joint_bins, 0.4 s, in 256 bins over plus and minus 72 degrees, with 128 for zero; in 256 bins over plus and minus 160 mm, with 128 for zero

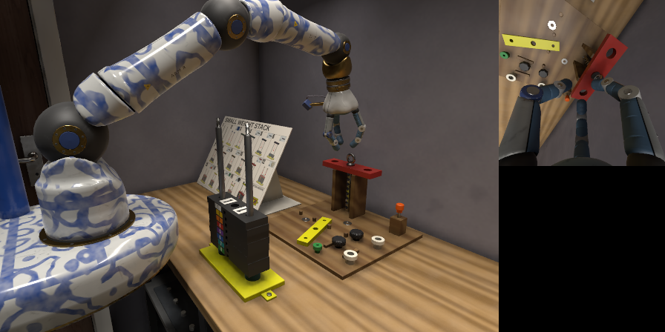R joints 11 51 19 54 -16 66 5, 711 -22 238, 19 0 -98, 98 -1 19, 35, tips 0 -26 147, 22 13 147, -22 12 147. Torso joints 579. Base. Camera 21 -615 431, 52 81 -28, 84 -54 -3

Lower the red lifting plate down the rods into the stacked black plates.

114 140 99 102 153 136 118 64 128 128 128 128 128 128 128 128 128 127 128 128 128
